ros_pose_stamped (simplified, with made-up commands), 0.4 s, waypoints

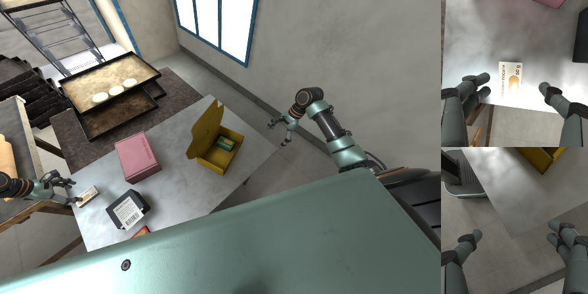R 444 -399 133, -1 22 -97, 100 0 -1, 100, tips 0 -59 146, 12 58 147, -12 58 147. L 437 539 98, 11 -20 -97, -85 -53 1, 74, tips 0 46 146, 12 -45 147, -12 -45 147. Base. Camera 119 -15 736, 49 -14 -86, -28 -96 0
right_pose: {position: {x: 0.4435, y: -0.3991, z: 0.1326}, orientation: {x: -0.702, y: -0.704, z: -0.077, w: 0.082}}
right_gripper: {position: 0.1001}
right_thumb: {thumb_x: 0.0000, thumb_y: -0.0588, thumb_z: 0.1460}
right_index: {index_x: 0.0115, index_y: 0.0584, index_z: 0.1471}
right_middle: {middle_x: -0.0115, middle_y: 0.0584, middle_z: 0.1469}
left_pose: {position: {x: 0.4369, y: 0.5393, z: 0.0984}, orientation: {x: 0.868, y: -0.484, z: 0.098, w: 0.058}}
left_gripper: {position: 0.0735}
left_thumb: {thumb_x: 0.0000, thumb_y: 0.0460, thumb_z: 0.1455}
left_index: {index_x: 0.0115, index_y: -0.0446, index_z: 0.1466}
left_middle: {middle_x: -0.0115, middle_y: -0.0446, middle_z: 0.1467}
base: {forward: 0.0000, left: 0.0000, turn_left: 0.000}

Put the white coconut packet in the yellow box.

right_pose: {position: {x: 0.4427, y: -0.3997, z: 0.1328}, orientation: {x: -0.705, y: -0.701, z: -0.077, w: 0.081}}
right_gripper: {position: 0.1003}
right_thumb: {thumb_x: 0.0000, thumb_y: -0.0582, thumb_z: 0.1459}
right_index: {index_x: 0.0115, index_y: 0.0583, index_z: 0.1470}
right_middle: {middle_x: -0.0115, middle_y: 0.0583, middle_z: 0.1468}
left_pose: {position: {x: 0.4360, y: 0.5389, z: 0.0993}, orientation: {x: 0.868, y: -0.483, z: 0.099, w: 0.054}}
left_gripper: {position: 0.0741}
left_thumb: {thumb_x: 0.0000, thumb_y: 0.0463, thumb_z: 0.1455}
left_index: {index_x: 0.0115, index_y: -0.0449, index_z: 0.1466}
left_middle: {middle_x: -0.0115, middle_y: -0.0450, middle_z: 0.1467}
base: {forward: 0.0029, left: 0.0055, turn_left: -0.013}
